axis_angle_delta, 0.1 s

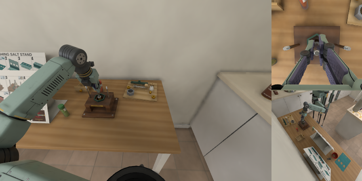R 706 233 159, 37 -1 -93, -3 -100 0, 9. Base. Camera 241 1 534, 76 0 -64, 1 -100 0

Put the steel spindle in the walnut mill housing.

position: 0.0 0.0 -0.8; gripper: 0.0
base: 0.0 0.0 0.0
